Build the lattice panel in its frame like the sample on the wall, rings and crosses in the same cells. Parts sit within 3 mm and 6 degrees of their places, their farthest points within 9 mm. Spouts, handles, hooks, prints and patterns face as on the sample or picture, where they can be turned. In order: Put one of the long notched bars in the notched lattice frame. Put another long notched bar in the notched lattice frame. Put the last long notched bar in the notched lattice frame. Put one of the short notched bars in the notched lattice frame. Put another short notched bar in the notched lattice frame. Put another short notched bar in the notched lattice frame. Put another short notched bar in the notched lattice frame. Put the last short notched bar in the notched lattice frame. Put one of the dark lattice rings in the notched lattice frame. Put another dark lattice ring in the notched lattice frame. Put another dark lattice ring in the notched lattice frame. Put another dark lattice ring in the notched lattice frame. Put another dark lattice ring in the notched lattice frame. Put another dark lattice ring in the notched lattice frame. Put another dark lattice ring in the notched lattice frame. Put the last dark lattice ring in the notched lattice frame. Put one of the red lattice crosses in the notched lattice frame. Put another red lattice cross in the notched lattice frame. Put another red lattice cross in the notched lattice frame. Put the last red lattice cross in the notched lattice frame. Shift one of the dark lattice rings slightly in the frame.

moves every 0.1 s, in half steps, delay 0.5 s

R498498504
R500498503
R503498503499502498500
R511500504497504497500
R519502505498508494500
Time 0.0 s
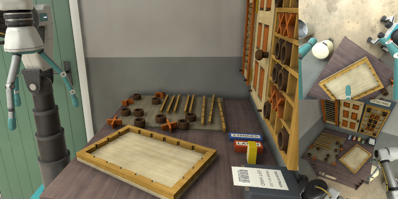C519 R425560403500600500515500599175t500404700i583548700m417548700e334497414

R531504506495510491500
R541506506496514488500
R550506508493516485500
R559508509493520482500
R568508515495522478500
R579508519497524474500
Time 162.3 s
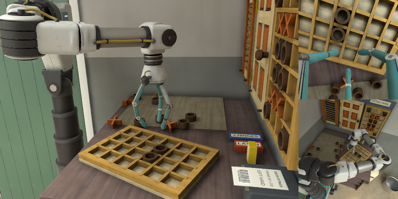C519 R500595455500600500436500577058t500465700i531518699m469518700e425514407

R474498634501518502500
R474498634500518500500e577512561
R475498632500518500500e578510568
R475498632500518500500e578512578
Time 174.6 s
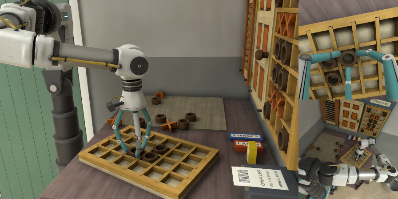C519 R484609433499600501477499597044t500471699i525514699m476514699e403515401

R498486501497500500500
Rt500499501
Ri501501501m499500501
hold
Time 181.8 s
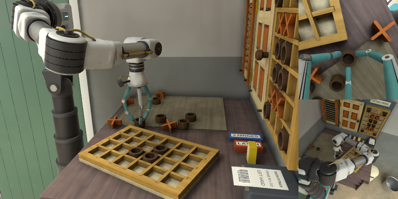C519 R485609497500600500481500598041t500474698i524513699m477514699e443527419

R511432409e429456449
R512458388500498500500e415464448
R515478378500498500500e410474452
R516492377500496500500e413482459
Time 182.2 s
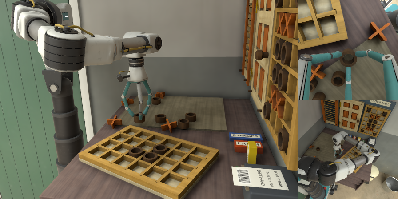C519 R485603496500600500481500598041t500474699i523514699m477514699e443524418

R518500375
R516506377
R514520383500498500500
R512540400
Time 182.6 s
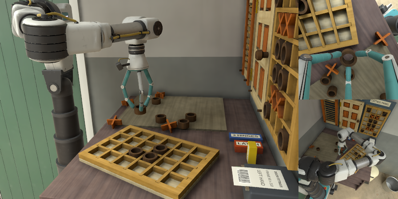C519 R487590482500600500480500598041t500474699i523514699m477514699e433517411

R508554427499498498500
R504554461
R500540484
R499520498
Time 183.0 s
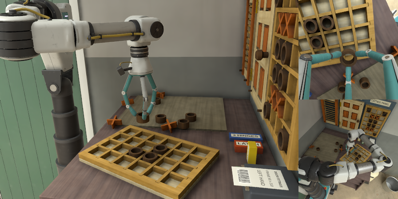C519 R490590459500600501478499598041t500474699i523514699m477514699e419514405

hold
Rt500509498i486493496
hold
hold
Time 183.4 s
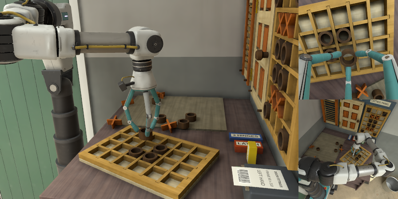C519 R492599444500600501477499597041t500474699i523514699m477514699e413516403

R500498503
R499502506498500501500
R499506506i487493497m513492496
R498510504
